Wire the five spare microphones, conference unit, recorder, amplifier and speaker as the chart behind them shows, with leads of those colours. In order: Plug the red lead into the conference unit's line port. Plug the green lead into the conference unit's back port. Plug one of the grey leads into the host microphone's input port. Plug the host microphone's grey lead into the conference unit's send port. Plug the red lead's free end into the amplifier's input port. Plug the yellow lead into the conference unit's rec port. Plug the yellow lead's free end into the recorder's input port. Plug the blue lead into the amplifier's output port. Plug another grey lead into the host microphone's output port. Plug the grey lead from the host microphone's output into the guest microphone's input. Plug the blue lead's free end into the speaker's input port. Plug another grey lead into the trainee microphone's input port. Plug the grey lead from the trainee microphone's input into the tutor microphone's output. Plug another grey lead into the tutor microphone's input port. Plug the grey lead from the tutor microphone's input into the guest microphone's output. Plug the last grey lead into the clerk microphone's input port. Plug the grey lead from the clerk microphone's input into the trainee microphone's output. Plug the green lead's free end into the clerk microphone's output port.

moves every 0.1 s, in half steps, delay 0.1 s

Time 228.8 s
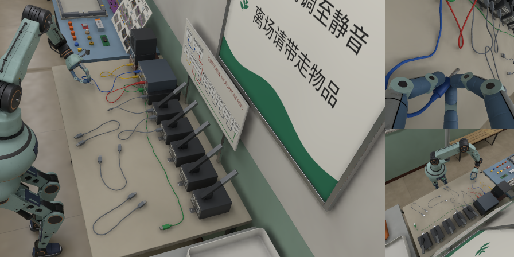C544 R399825668572559462485461409009t500484646i508504643m490508645e356724632

R486492582502440500500t500506497i497498498m506494496
R490492584500438500500m505494497
R494490584502438500500t500507497i497498499m505493497
R500490580502440500500
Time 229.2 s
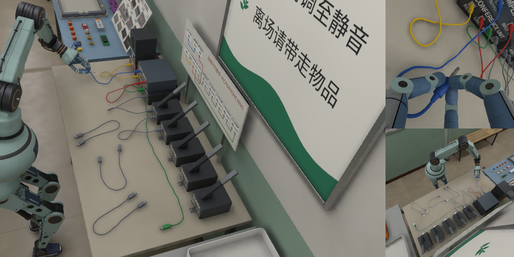C544 R397824687581559498527461412007t500485646i506503642m491508645e352721631

R502492574502444500500
R504492568502450500500
R504492552502464500500
R504496530500480500500i498500499m504492497
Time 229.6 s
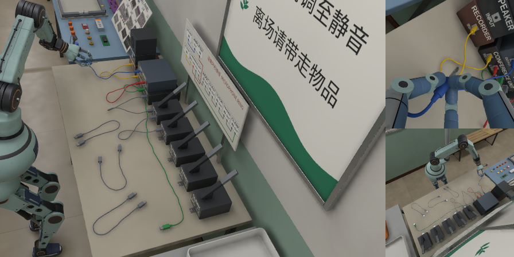C544 R397822702577559525554461425006t500485646i506503643m491508645e353719630

R504500514500490500500t500505498i499501500m503492497
Rt500504499i501501501m501493498
hold
R500500500i501501500
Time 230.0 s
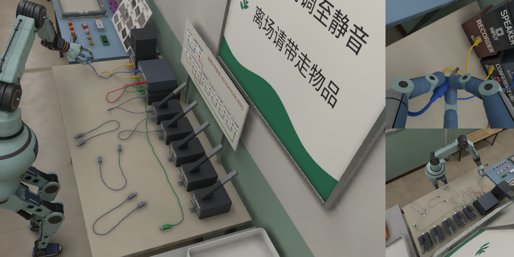C544 R397822705575559530559461429008t500484647i506504644m490507645e354719629

Rt500503498i503501501m500496499
hold
hold
R512498502
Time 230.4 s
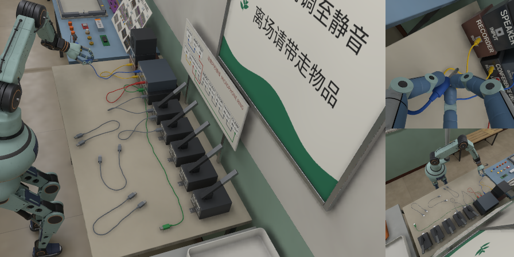C544 R397822705575559530559461429010t500484646i508505644m489507646e354719629

R526494506
R548488510
R568484514
R580482516
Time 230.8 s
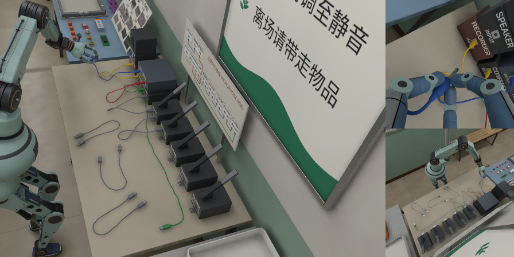C544 R407820707575559530559461429010t500484646i509505644m489507646e359719629

R582482518500500502500
R582484518
R582484518500498500500
R578486518500496500500t500503499m502496498
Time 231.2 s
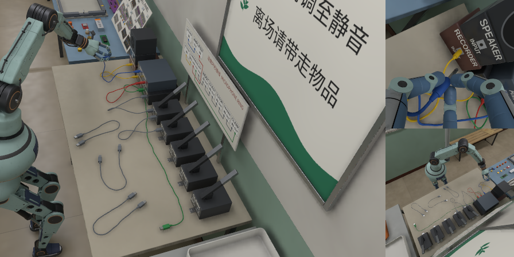C544 R425816711574560530559462429010t500484646i509505644m489507646e368721627

R572490518t500504499i499500500m503495498
R554492514m503496498
R534494510t500503499i500501500m502497499
R518498504i501500500
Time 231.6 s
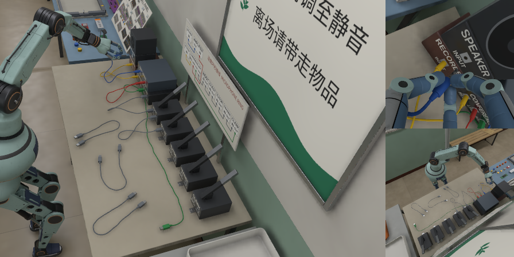C544 R437815714574561530560462430010t500484646i508505644m489507646e373724627

hold
hold
R512500506498496500500
R526500510498492500500
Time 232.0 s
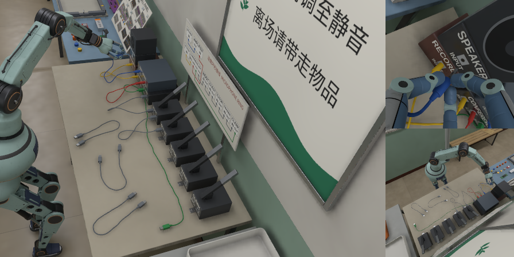C544 R438815714573561531561461431011t500484646i509505645m489507646e374725627

R526500510
R520500508
R514500506
R514500506
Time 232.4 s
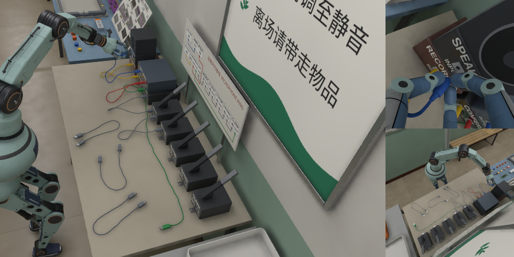C544 R443815716572561532563461432011t500484646i509505645m489507646e377727627

R514500506
R514500504
R510498502
hold
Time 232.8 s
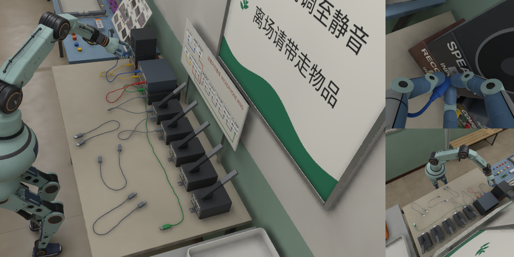C544 R446815717572561532563461433010t500484646i509505645m489507646e378729628

hold
Ri499500500m504497498
Rm503498498
Rt500501500i499500500m501499500
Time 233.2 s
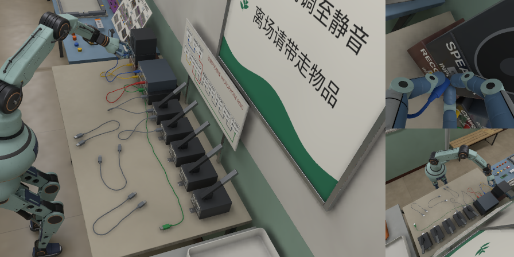C544 R446815717572561532563461432010t500484646i509505645m489507646e378729627

Rt500499500i501501500m499501500
Rt500497500i504502500m497502500
Rt500494500i506503500m495503500
Rt500494500i509505501m492504501
